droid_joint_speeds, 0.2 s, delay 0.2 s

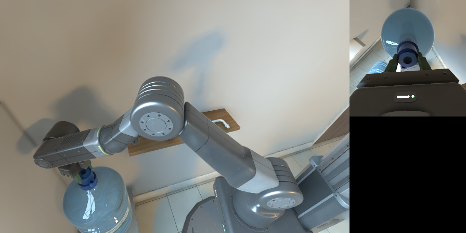R joints 6 60 55 0 65 11, 702 -135 818, 0 0 -100, -30 -95 0, 51. Torso joints 398. Base. Camera 402 235 1465, -8 -74 -67, -100 5 6

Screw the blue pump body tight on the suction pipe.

[0.00, 0.00, 0.01, -0.02, -0.01, 0.04, 0.40, 0.000, 0.000, 0.000, 0.00]
